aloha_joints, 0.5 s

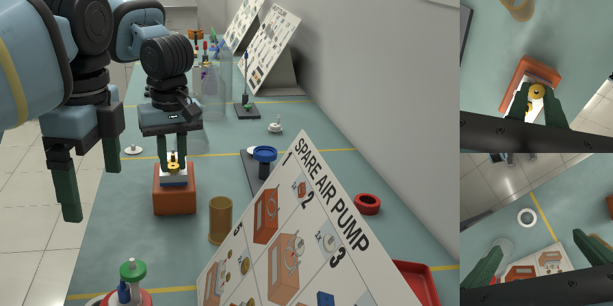R joints 151 1 -87 77 -63 99 -101, 456 63 208, 0 0 -100, 0 100 0, 110. L joints 4 138 27 107 128 -69 152, 485 319 108, 0 -1 -100, -87 -48 0, 23. Torso joints 319. Base. Camera 695 -375 494, -13 88 -45, 99 15 2
[0.072, 2.413, 0.471, 1.866, 2.239, -1.211, 2.660, 0.21, 2.643, 0.014, -1.521, 1.336, -1.095, 1.732, -1.769, 1.00, 0.319, 0.000, 0.000, 0.000]

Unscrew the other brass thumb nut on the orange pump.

[0.071, 2.413, 0.470, 1.867, 2.238, -1.209, 2.660, 0.35, 2.643, 0.014, -1.521, 1.336, -1.095, 1.732, -1.769, 1.00, 0.319, 0.000, 0.000, 0.000]
